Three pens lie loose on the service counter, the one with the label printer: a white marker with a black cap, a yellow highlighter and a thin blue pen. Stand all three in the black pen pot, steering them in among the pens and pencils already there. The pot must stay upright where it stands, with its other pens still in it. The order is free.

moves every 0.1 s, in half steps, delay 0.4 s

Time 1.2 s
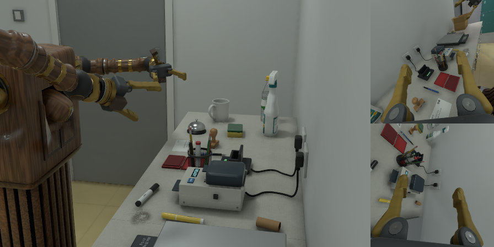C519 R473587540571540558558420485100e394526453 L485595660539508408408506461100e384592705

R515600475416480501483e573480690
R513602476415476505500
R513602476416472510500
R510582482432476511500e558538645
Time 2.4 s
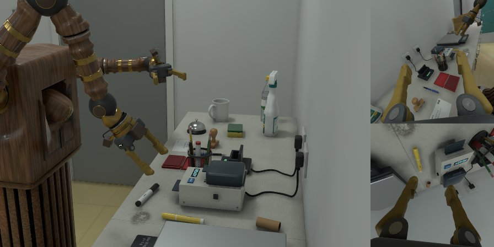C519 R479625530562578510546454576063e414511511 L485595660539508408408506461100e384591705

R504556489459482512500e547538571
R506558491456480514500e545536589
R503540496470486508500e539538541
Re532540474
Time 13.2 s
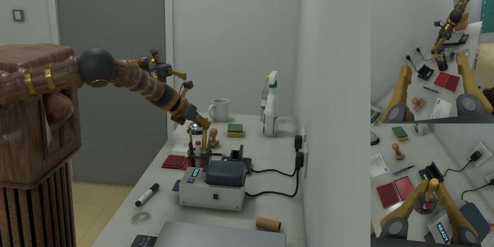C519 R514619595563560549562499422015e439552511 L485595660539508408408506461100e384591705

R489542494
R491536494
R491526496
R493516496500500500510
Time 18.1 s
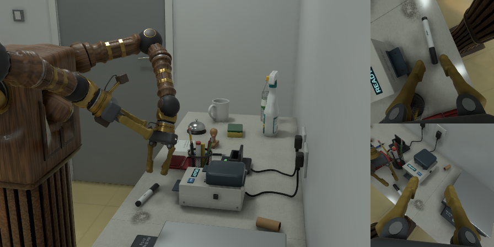C519 R472599525577559522528500404060e400537449 L474652574482588457408500539035e460558656

L494510499
L491524494
L489542492
L488550487502498500500
L490548490
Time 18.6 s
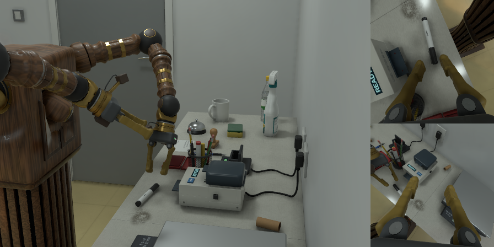C519 R472599525577559522528500404060e400537449 L474652574482588456408500539035e460558657

L490540490500498498500
L491532492
L493524494
L495514497
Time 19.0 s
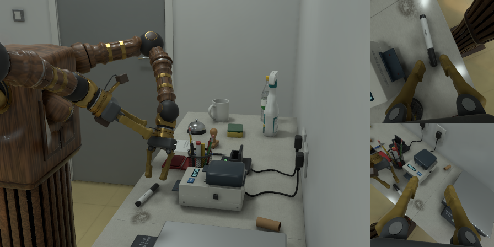C519 R472599525577559522528500404060e400537449 L473657573481588456408500539035e462560654

hold
L494502499
hold
L494500499500500500490
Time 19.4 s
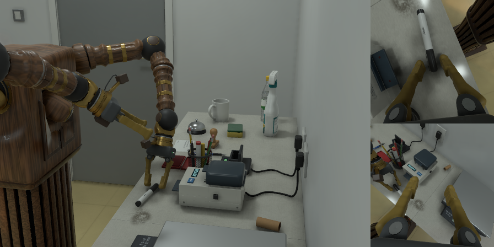C519 R472599525577559522528500404060e400537449 L473663571482588456407500538035e463563650

L494500499500500500490
L494500499500500500490
L494500499502500500475
hold
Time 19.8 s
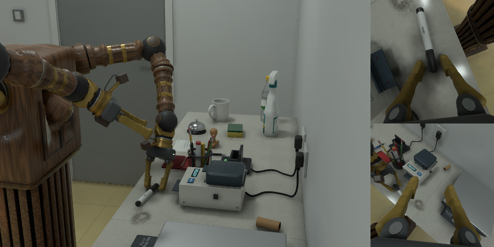C519 R472599525577559522528500404060e400537449 L473664571482588456407500538035e464563649

hold
L496498501500500498500
hold
hold
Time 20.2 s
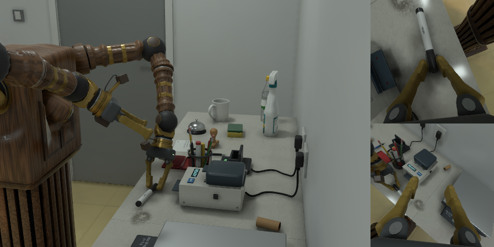C519 R472599525577559522528500404060e400537449 L472664571482588456407500538020e464563649

hold
L498482502e501522506
L501462504
L508430512502502492500
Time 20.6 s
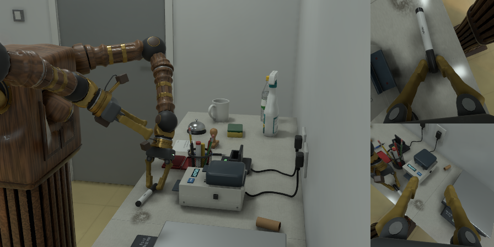C519 R472599525577559522528500404060e400537449 L472664571482588457407500538019e464563649

R495500503 L514406521504506482500
L524390531507514465500e474416519
L531382537511520447500e465396509
L536384544516526434500e456382495
L539386547521528427500e448378483
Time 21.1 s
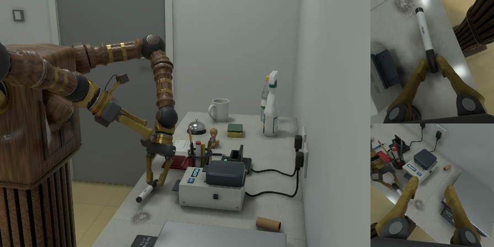C519 R472599525577559522528500404060e400537449 L473660572483588457407501538019e463561652

L541390549527528426500e446390477
L545392550532528425500
L548390553537528428500
L550390555541528429500
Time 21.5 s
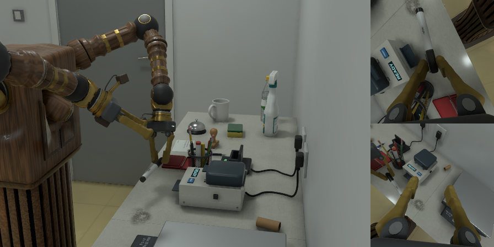C519 R472599525577559522528500404060e401537449 L478642577501592461414521547019e456542655

L552390554545526432500
L554390554548522432500
L557388552552520435500
L557386552556518438500
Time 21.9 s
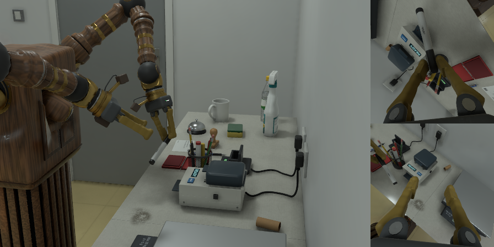C519 R472599525577559522528500404060e401537449 L486624585533590472436543564019e444523654

L556386556559514441500
L553390562558512446500
L550416565548508457500e489480463
L544448562535504468500e509498477
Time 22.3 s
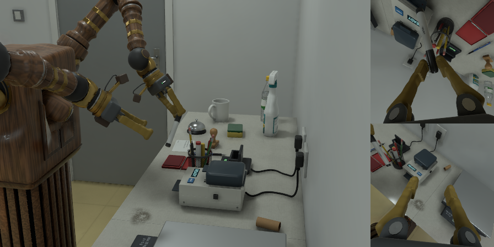C519 R472599525577559522528500404060e401537449 L495607593562577487463544582019e434513654

L532488545520502482500e534516484
L515514526
L504522511505500497500
L497518504
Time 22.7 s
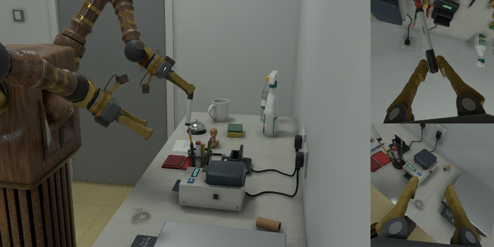C519 R472599525577559522528500404060e401537449 L504590602582557502481525595019e425505649

hold
hold
hold
hold
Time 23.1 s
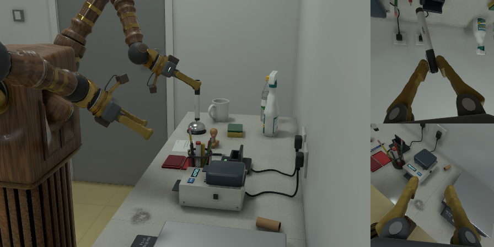C519 R472599525577559522528500404060e401537449 L509590608586550506483518597019e427506649

L496514497498498500500
L495532493496496499500
L497556487
L497572485496498499500
L495582483
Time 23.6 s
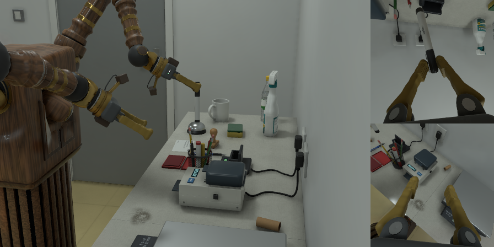C519 R472599525577559522528500404060e401537449 L509591608586550506483517597019e428507649

L495586483e594586480
L493588482e590590480
L495588483
L495588483e577590471
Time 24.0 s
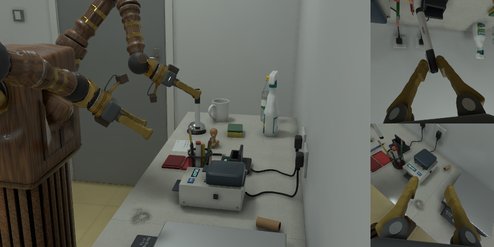C519 R472599525577559522528500404060e401537449 L509598606586550507482519597019e435511647

L495586483e571598480
L493578484e562594484
L495570487
L494558489
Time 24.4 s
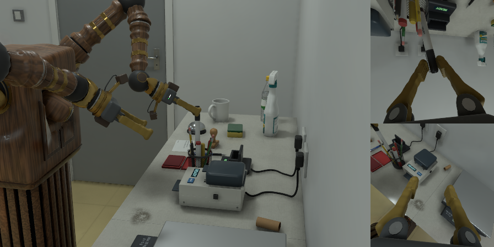C519 R472599525577559522528500404060e400537449 L509612603586550506482519596019e448523644

L496548491
L494542491
L495534493
L495524497
